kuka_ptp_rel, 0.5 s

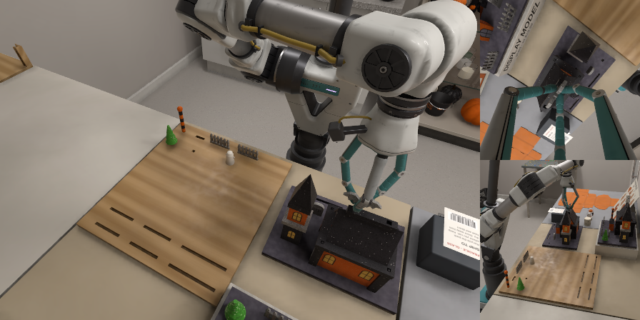R joints 146 2 -100 75 -50 90 66, 488 180 217, 6 6 -100, -100 -8 -6, 6, tips 0 -14 198, 5 3 199, -7 4 199. Torso joints 168. Base. Camera 857 118 651, -61 -30 -74, -46 89 1

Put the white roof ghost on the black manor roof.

PTP_REL {A1 0.01, A2 0.02, A3 0.02, A4 0.05, A5 0.00, A6 -0.02, A7 0.03}
GRIP(18.4)
SET_thumb({thumb_x 0.0, thumb_y -1.1, thumb_z 1.1})
SET_index({index_x 8.4, index_y 4.1, index_z 0.1})
SET_middle({middle_x -5.6, middle_y 3.6, middle_z 1.0})
